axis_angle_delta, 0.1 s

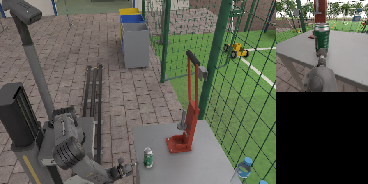R 435 -171 68, 93 36 0, 35 -91 24, 0. Camera 339 -850 1059, 11 80 -59, 99 -14 -1

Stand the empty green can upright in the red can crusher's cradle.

position: 1.2 0.5 -0.4; rotation: -0.22 0.84 -0.50 0.2
